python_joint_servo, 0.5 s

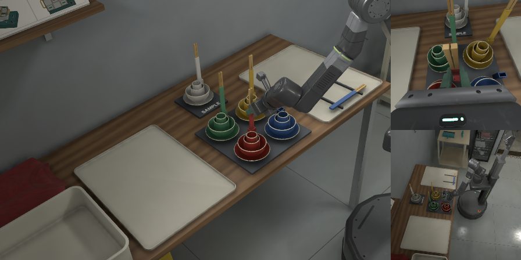R joints -48 48 93 -76 39 121, 577 347 145, 70 -14 -70, -20 -98 0, 17. Torso joints 470. Base. Camera -182 1431 1155, 54 -56 -63, -77 -63 -11
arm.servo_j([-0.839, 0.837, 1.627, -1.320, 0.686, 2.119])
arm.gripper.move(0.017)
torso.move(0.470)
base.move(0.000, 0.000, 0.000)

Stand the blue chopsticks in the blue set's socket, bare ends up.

arm.servo_j([-0.844, 0.832, 1.635, -1.322, 0.688, 2.127])
arm.gripper.move(0.036)
